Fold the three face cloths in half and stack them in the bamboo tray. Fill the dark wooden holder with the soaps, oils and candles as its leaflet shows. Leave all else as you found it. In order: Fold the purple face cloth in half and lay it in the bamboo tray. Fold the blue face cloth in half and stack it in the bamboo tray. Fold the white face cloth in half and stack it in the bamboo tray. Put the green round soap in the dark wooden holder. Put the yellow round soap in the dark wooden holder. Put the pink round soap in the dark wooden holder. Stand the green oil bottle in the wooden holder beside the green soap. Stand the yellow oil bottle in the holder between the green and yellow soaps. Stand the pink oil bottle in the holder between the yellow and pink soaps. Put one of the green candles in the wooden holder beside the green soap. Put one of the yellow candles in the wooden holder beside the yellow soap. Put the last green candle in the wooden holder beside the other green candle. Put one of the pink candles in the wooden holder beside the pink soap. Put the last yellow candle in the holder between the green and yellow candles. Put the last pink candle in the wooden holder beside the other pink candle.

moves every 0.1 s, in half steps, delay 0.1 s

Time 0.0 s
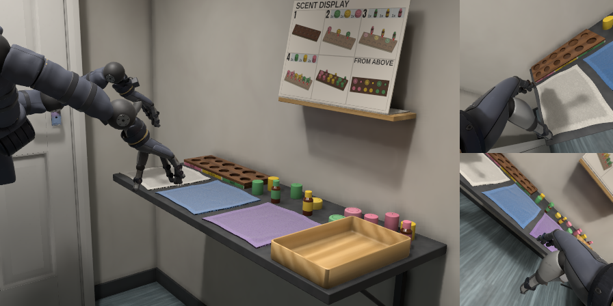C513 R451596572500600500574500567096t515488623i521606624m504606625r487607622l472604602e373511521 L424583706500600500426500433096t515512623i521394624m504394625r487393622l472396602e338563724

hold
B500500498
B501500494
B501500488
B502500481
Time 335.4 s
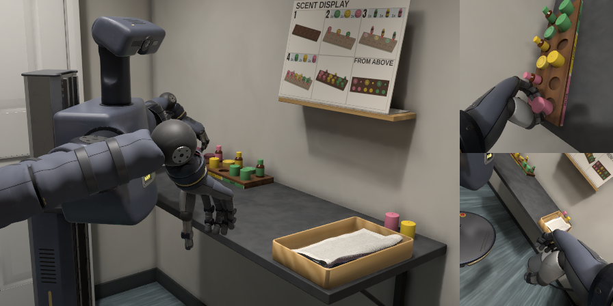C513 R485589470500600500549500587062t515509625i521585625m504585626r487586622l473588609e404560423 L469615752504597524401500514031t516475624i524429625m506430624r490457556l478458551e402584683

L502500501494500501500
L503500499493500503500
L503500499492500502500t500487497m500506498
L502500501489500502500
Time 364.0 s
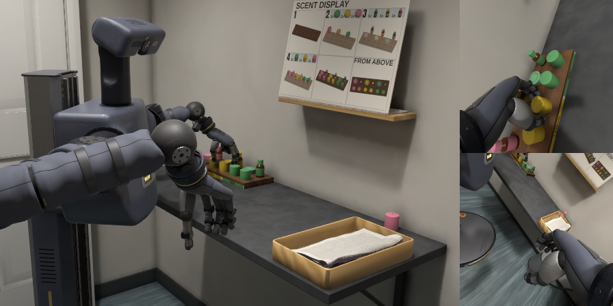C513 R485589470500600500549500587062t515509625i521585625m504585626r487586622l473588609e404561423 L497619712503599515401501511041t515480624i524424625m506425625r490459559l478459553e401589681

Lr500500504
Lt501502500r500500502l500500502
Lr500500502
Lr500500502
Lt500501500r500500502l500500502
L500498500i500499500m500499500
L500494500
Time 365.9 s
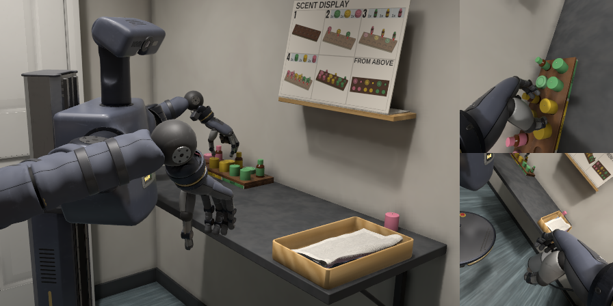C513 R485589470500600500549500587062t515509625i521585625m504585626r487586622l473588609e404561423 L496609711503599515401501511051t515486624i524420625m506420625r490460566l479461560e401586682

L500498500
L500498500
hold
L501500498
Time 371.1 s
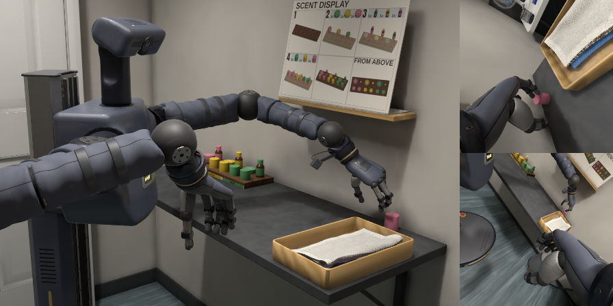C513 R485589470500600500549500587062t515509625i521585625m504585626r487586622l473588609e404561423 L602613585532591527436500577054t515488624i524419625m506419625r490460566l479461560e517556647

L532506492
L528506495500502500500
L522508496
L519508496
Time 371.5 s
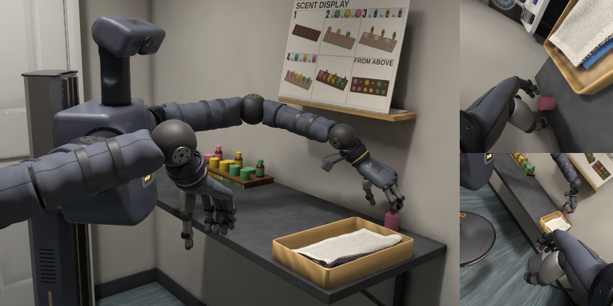C513 R485589470500600500549500587062t515509625i521585625m504585626r487586622l473588609e404561423 L608614584532591526437500578054t515488624i524419625m506419625r490460566l479461560e519557643

L518510498
L516512501
L512512501
L509510501
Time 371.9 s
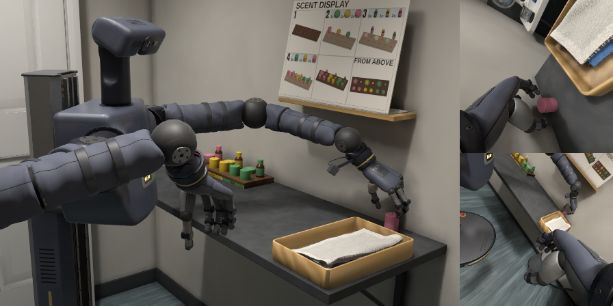C513 R485589470500600500549500587062t515509625i521585625m504585626r487586622l473588609e404561423 L612617583532591526437500578054t515488624i524419625m506419625r490460566l479461560e520560639

L506512502
L503514502
L502514501
L502512501
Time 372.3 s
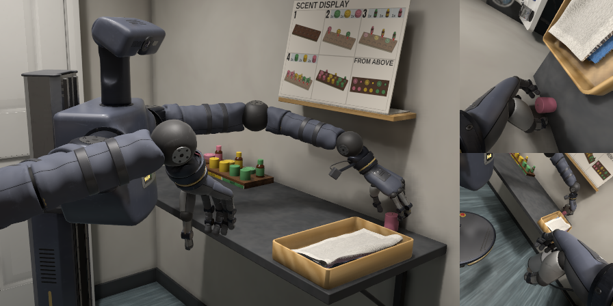C513 R485589470500600500549500587062t515509625i521585625m504585626r487586622l473588609e404561423 L613620584533591526437500578054t515488624i524419625m506419625r490460566l479461560e521562638

L502512501
L500512500
L500510500
L500506500
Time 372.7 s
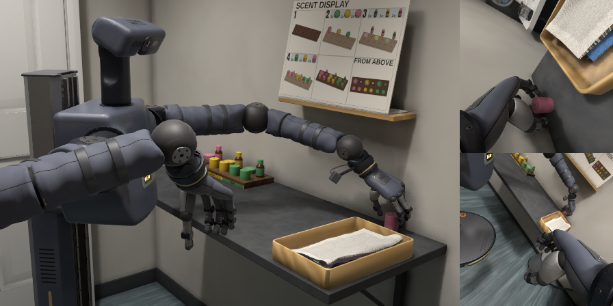C513 R485589470500600500549500587062t515509625i521585625m504585626r487586622l473588609e404561423 L613622584533591526437500578054t515488624i524419625m506419625r490460566l479461560e521564638

L501504503
hold
L500500500
hold
L500498500t500496500i500504500m500504500
Lt500495500i499502500m500502500r500500499
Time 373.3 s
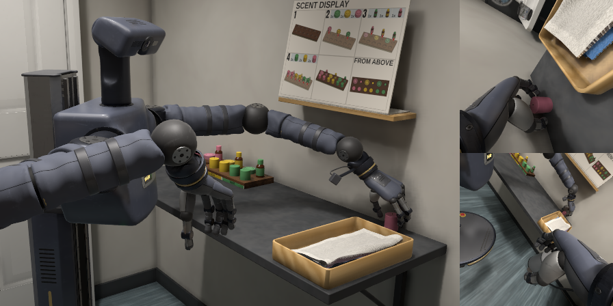C513 R485589470500600500549500587062t515509625i521585625m504585626r487586622l473588609e404561423 L613623584533591526437500578054t515488624i524419625m506419625r490460566l479461560e521564638

Lt500497500i500503500m500503500r500501500
Lt500495500i500502500m500502500r500500499
Lt500498500i500503500m500503500r500500501
Lt500498500i500502500m500502500r500499500
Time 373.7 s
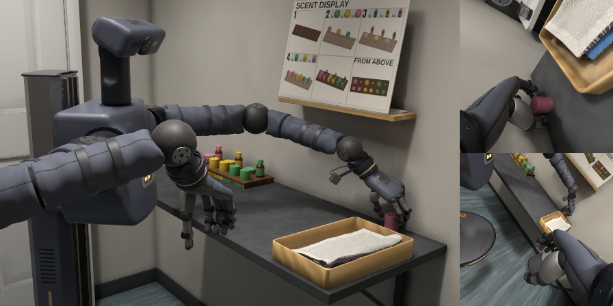C513 R485589470500600500549500587062t515509625i521585625m504585626r487586622l473588609e404561423 L613623584533591526437500578045t515483624i524423625m506422625r490460566l479461560e521564638

Lt500493499i499504499m500504499r500500498l500500498
Lt500499500i500501500m500501500r500500499l500500499
Lt500494499i500504499m500504499r500500499
Lt500500501i500500501m500501500r500500501l500500501
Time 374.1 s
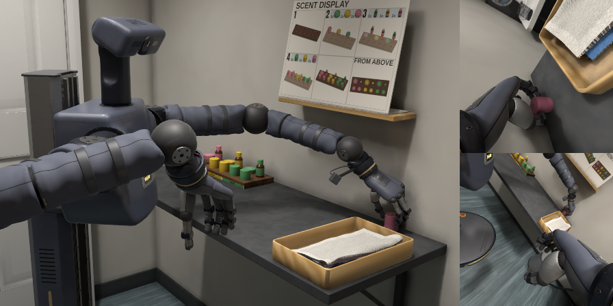C513 R485589470500600500549500587062t515509625i521585625m504585626r487586622l473588609e404561423 L613623584533591526437500578038t515478624i524425625m506426625r490460565l479461558e521564638

Lt500495500i500503500m500503500r500500499l500500499
Lt501491498i499504499m500504499r500500497l500500497
Lt501487497i499508498m500507498l501500497
Lr500500497
Lm500507498r500500497l501499498
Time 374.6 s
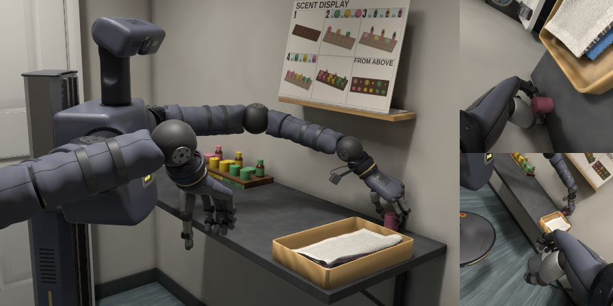C513 R485589470500600500549500587062t515509625i521585625m504585626r487586622l473588609e404561423 L613623584533591526437500578033t515475624i523428625m506428625r490460562l479461556e521564638

Lt501488498l500499498
Lm500506499r500500497l500500498
Lr500499497l500500498
hold
hold
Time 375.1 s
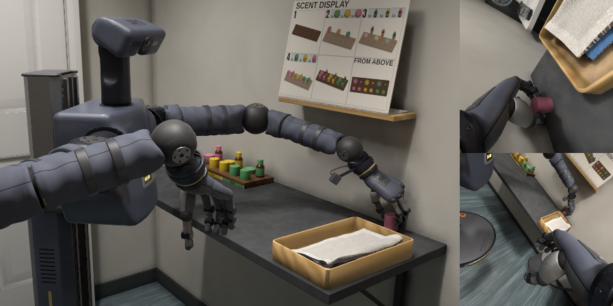C513 R485589470500600500549500587062t515509625i521585625m504585626r487586622l473588609e404561423 L613623584533591526437500578032t515475624i523428625m506428625r491460559l479460553e521564638

L498498499t500488497r499499498l500499499
L497494498
L497490498
L497488498r500498499l500499499
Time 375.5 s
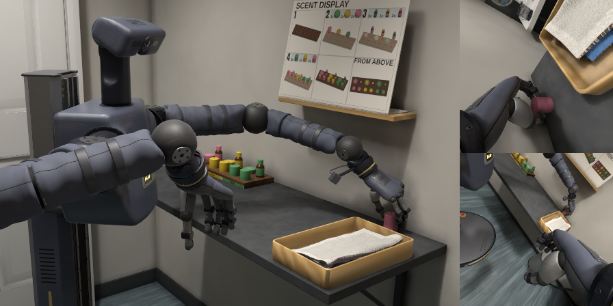C513 R485589470500600500549500587062t515509625i521585625m504585626r487586622l473588609e404561423 L613622584533591526437500578032t515475624i523428625m506428625r490458556l478459552e521563638

L495486497
L495486497e500484500
L493486496
L491484496
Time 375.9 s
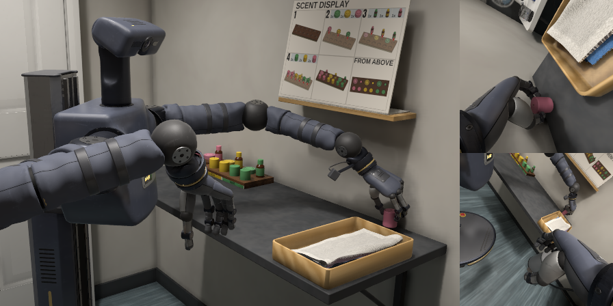C513 R485589470500600500549500587062t515509625i521585625m504585626r487586622l473588609e404561423 L612619583533591526437500578032t515475624i523428625m506428625r490457556l478458551e521561639

L484484499
L476484503500498500500
L463484511500496500500
L452482518500494500500
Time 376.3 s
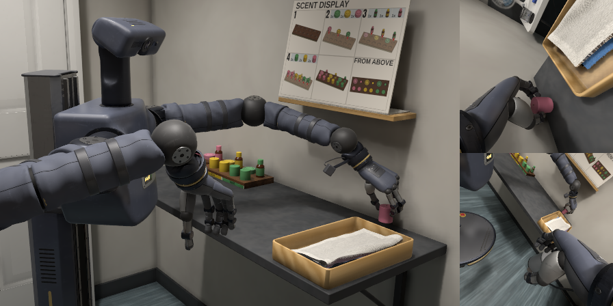C513 R485589470500600500549500587062t515509625i521585625m504585626r487586622l473588609e404561423 L607616583533591527437500577032t515475624i523428625m506428625r490457556l478458551e520559641

L443480524500492500500
L440482527500492500500
L444484532500494500500
L448488537501494503500e467484548
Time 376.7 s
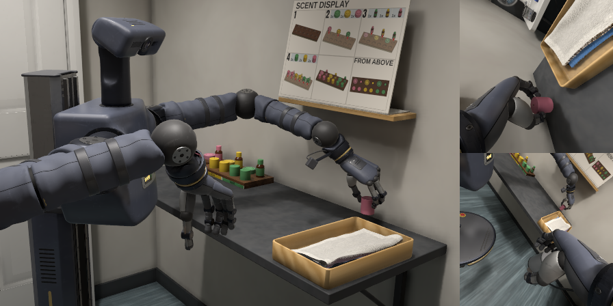C513 R485589470500600500549500587062t515509625i521585625m504585626r487586622l473588609e404561423 L595612589532590528432501574032t515475624i523428625m506428625r490457556l478458551e514555652

L452490542501492503500
L456490543499492502500
L457492546500492500500
L453492548502492501500
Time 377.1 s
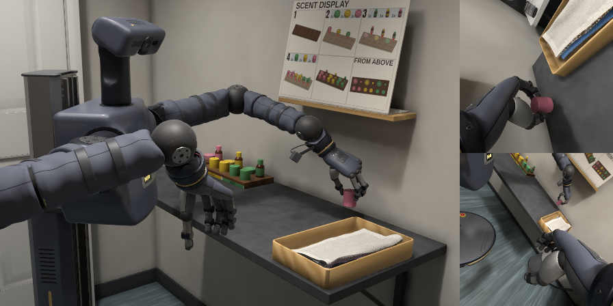C513 R485589470500600500549500587062t515509625i521585625m504585626r487586622l473588609e404561423 L584610600530591530428501569032t515475624i523428625m506428625r490457556l478458551e505553666

L451492551501492503500
L451492551499492502500
L450492553499492502500
L447492556499492502500e444502544
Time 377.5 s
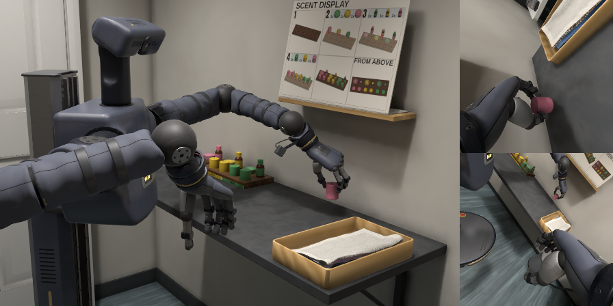C513 R485589470500600500549500587062t515509625i521585625m504585626r487586622l473588609e404561423 L573608611527591531424501565032t515475624i523428625m506428625r490457556l478458551e494554676

L446492558499492502500e440502542
L446494558499492502500
L446494558499490502500
L445494559499490502500
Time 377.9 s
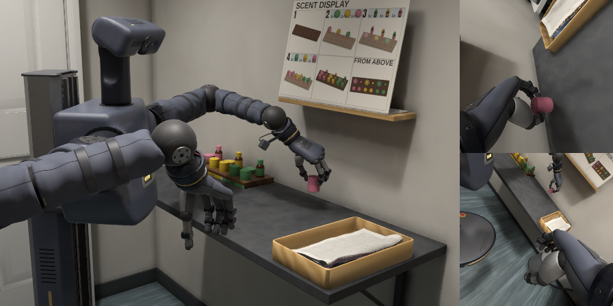C513 R485589470500600500549500587062t515509625i521585625m504585626r487586622l473588609e404561423 L561607624525592532420501560032t515475624i523428625m506428625r490457556l478458551e480556686

L444494558499492502500
L442494560498492503500
L444494561498490503500t501488497i500506500m500507498
L445496559499490502500
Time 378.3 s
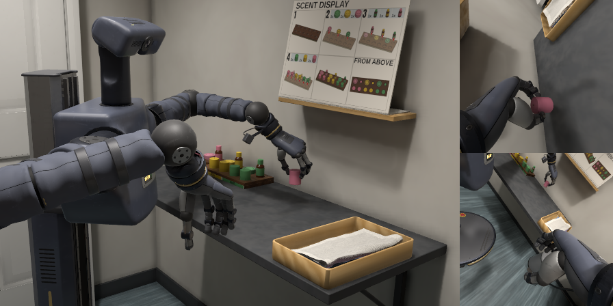C513 R485589470500600500549500587062t515509625i521585625m504585626r487586622l473588609e404561423 L549605638521592532416501554032t515475624i523428625m506428625r490457556l478458551e463562693

L445496559501490503500
L445496559499490502500
L445498557499492502500
L445496557499492502500e419540498
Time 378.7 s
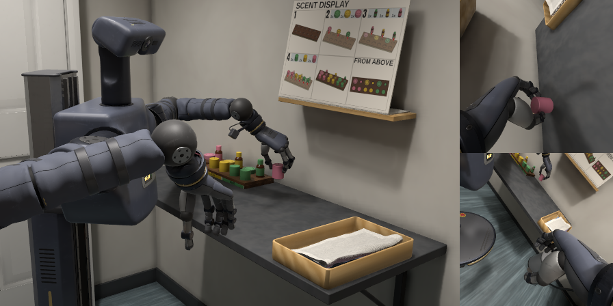C513 R485589470500600500549500587062t515509625i521585625m504585626r487586622l473588609e404561423 L537605651519593533412501548032t515475624i524428626m506428625r490457556l478458551e444569696

L447498556499492502500e425542493
L451498554499492502500
L451500554498492503500
L452498552499492502500
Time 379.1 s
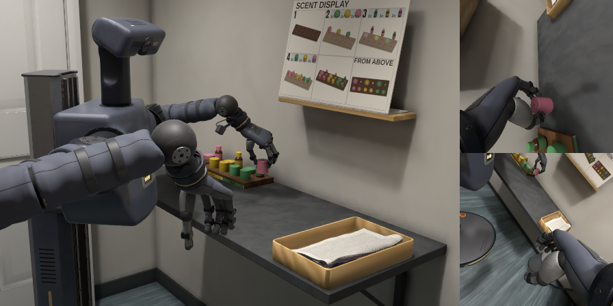C513 R485589470500600500549500587062t515509625i521585625m504585626r487586622l473588609e404561423 L527604662516593532410501544032t515475624i524428626m506428625r490457556l478458551e432575694

L452500552499492502500
L452500552499492502500e445530477
L453500555499492502500
L455500556499492502500
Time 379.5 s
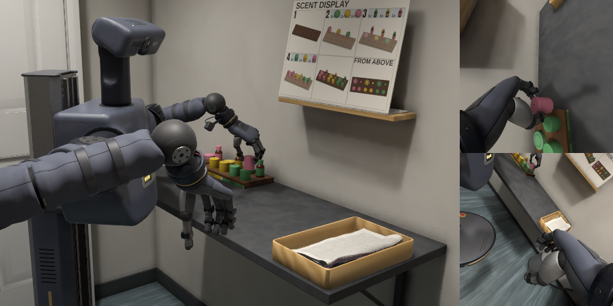C513 R485589470500600500549500587062t515509625i521585625m504585626r487586622l473588609e404561423 L516604675513594532407500538032t515475624i524428626m506428625r490457556l478458551e415583689

L454500558499492502500
L452500560499492502500e457520474
L453498562499490502500e464520475
L455500563497490501500e465516476
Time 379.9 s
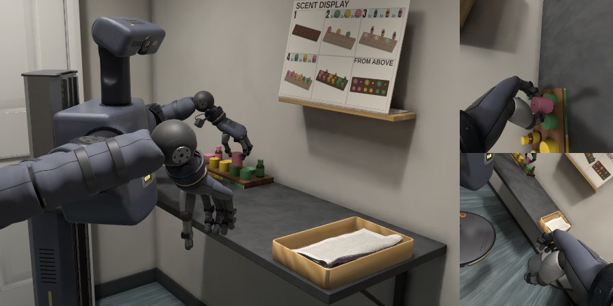C513 R485589470500600500549500587062t515509625i521585625m504585626r487586622l473588609e404561423 L507604687511594532405500533032t515475624i524428626m506428625r490457556l478458551e407586685

L456500562497492501500e469512479
L456500562499492502500t502488497e474506482
L457500563499492502500e477506484
L458500561500492500500e483506486
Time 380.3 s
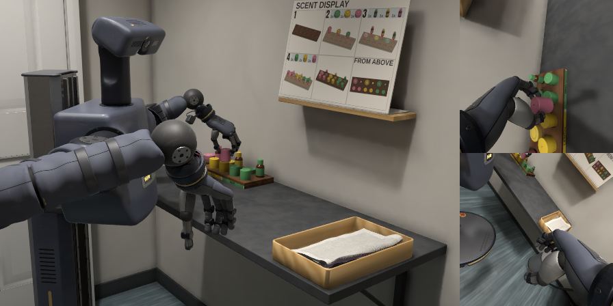C513 R485589470500600500549500587062t515509625i521585625m504585626r487586622l473588609e404561423 L496604702508595531403500526032t516475624i524428626m506428625r490457556l478458551e399589679

L460498560500492500500e486504488
L461498558499492502500e490500493
L463500555499494502500e493500496
L464500553499494502500e495500497
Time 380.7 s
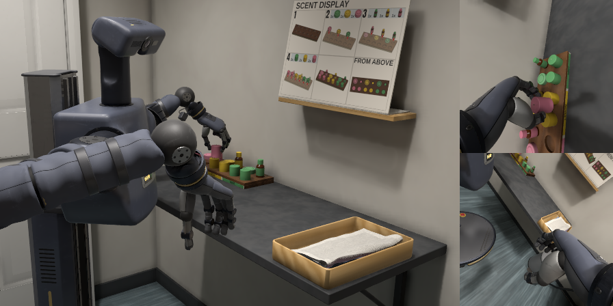C513 R485589470500600500549500587062t515509625i521585625m504585626r487586622l473588609e404561423 L488604715506595530402500520032t516475624i524428626m506429625r490457556l478458551e397590678

L468500551500492500500
L470500547500494500500
L472498541499494502500
L475498536
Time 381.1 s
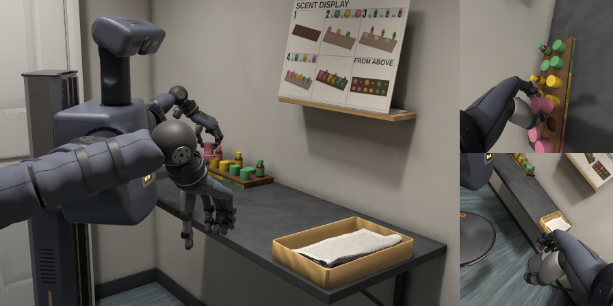C513 R485589470500600500549500587062t515509625i521585625m504585626r487586622l473588609e404561423 L481604726505595530401500516032t516475624i524428626m506429625r490457556l478458551e396589677

L479500534500496500500
L483500529500496500500
L484500523500496500500
L489498517
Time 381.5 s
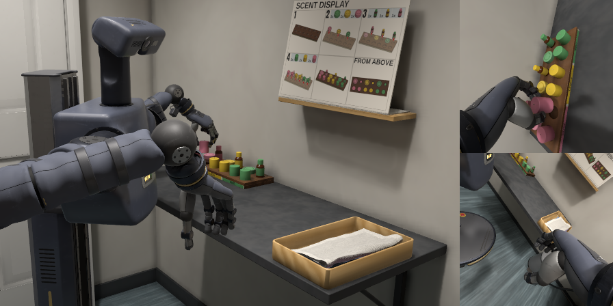C513 R485589470500600500549500587062t515509625i521585625m504585626r487586622l473588609e404561423 L477604732504596529401500513032t516475624i524428626m506429625r490457556l478458551e396588678

L493498510500498500500
hold
hold
hold
L502504501502498501500
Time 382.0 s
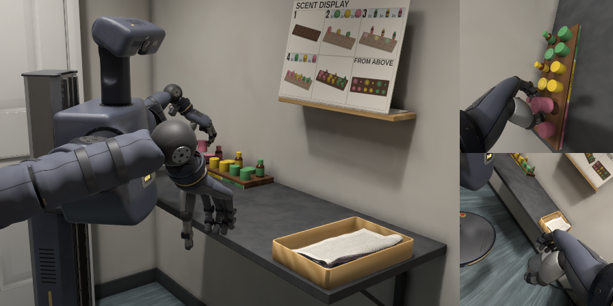C513 R485589470500600500549500587062t515509625i521585625m504585626r487586622l473588609e404561423 L476604733504596529401500512032t516475624i524428626m506429625r490457556l478458551e396588678

L502508504503496499500
L500510507506492499500
L500512507506492499500
L502514508507492500500e499512494
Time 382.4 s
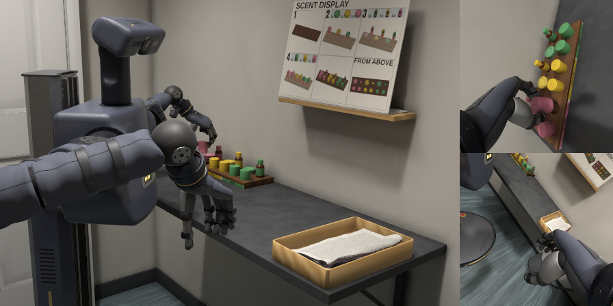C513 R485589470500600500549500587062t515509625i521585625m504585626r487586622l473588609e404561423 L476606735502595532400500508032t516475624i524428626m506429625r490457556l478458551e396589677

L503514509507490500500
L503514509506490499500
L502516508504492501500
L500514507504494501500t500488497i499506498
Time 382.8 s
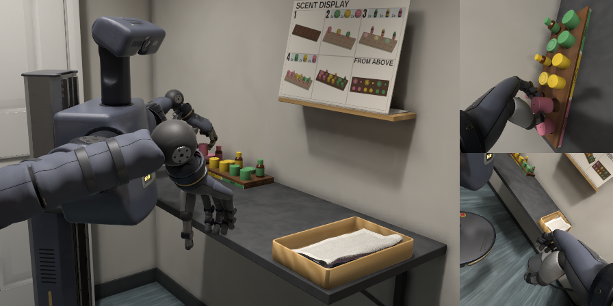C513 R485589470500600500549500587062t515509625i521585625m504585626r487586622l473588609e404561423 L477609737501593536400500502032t516475624i524428626m506429625r490457556l478458551e395590676

L501514506503496499500
L502514504
L503512502
L502510501
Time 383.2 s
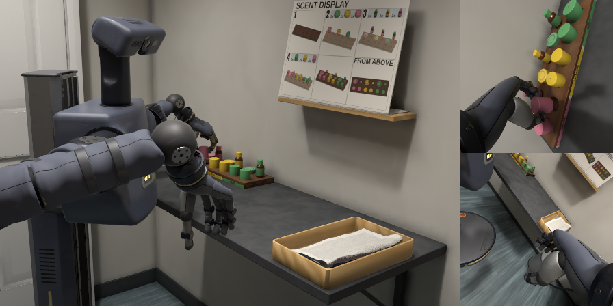C513 R485589470500600500549500587062t515509625i521585625m504585626r487586622l473588609e404561423 L477612738499593538400500499032t515475624i524428625m506429625r490457556l478458551e395591676

L502512501
L502512501
L502510501
L502508501
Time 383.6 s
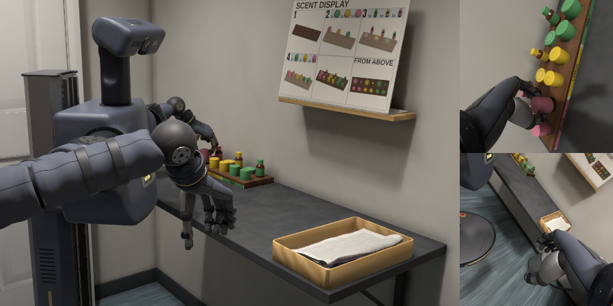C513 R485589470500600500549500587062t515509625i521585625m504585626r487586622l473588609e404561423 L478615738499593538400500499032t515475624i524428625m506429625r490457556l478458551e395592675

hold
L500502500
hold
hold
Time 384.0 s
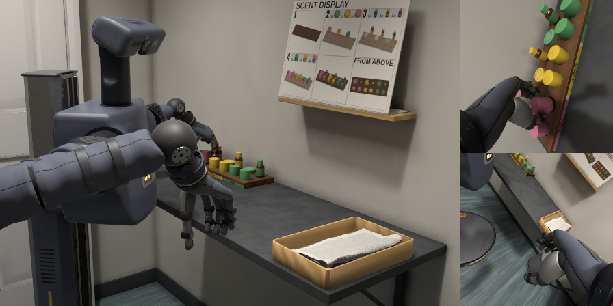C513 R485589470500600500549500587062t515509625i521585625m504585626r487586622l473588609e404561423 L478616739499593538400500499032t515475624i524428625m506429625r490457556l478458551e395592675

hold
L500502500
L500504500
L500504500
L500504500
L500506500
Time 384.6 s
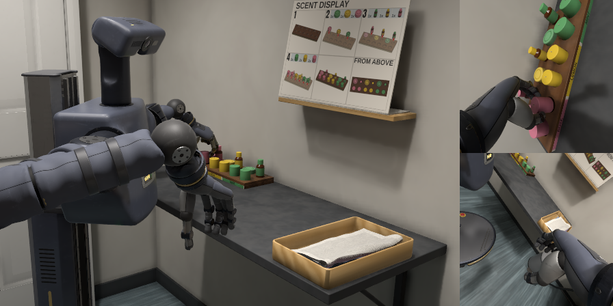C513 R485589470500600500549500587062t515509625i521585625m504585626r487586622l473588609e404561423 L478617739499593538400500499032t515475624i524428625m506429625r490457556l478458551e395593675

L500506500
L500504500
L501504498
L501504498
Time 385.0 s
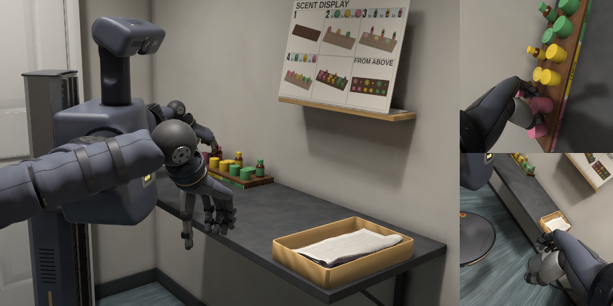C513 R485589470500600500549500587062t515509625i521585625m504585626r487586622l473588609e404561423 L478618739499593538400500499032t515475624i524428625m506429625r490457556l478458551e395593675

L500504500
L500504500
L500504500
L500504500
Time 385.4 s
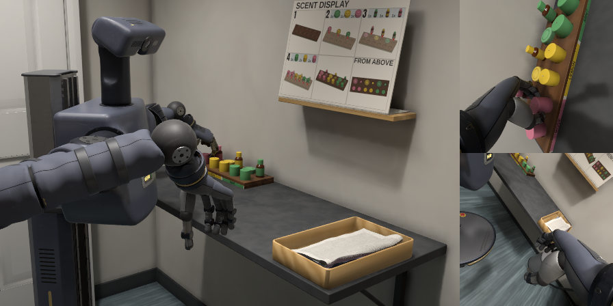C513 R485589470500600500549500587062t515509625i521585625m504585626r487586622l473588609e404561423 L478619739499593538400500499032t515475624i524428625m506429625r490457556l478458551e395593675

hold
L500502500
hold
hold
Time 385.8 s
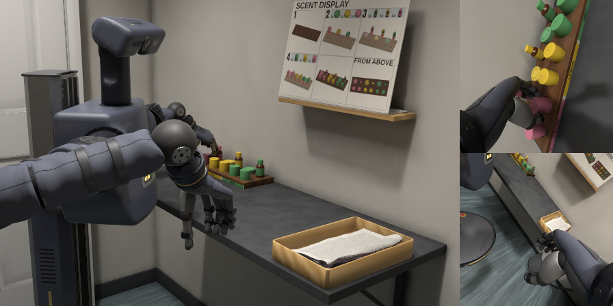C513 R485589470500600500549500587062t515509625i521585625m504585626r487586622l473588609e404561423 L478620739499593538400500499032t515475624i524428625m506429625r490457556l478458551e395594675

Lt500491498i499504499m500505498
Lt500497500i500501500m500502500
Lt500501500i500499500m500499500
Lt500502500i500498500m500498500
Li500498500m500498500
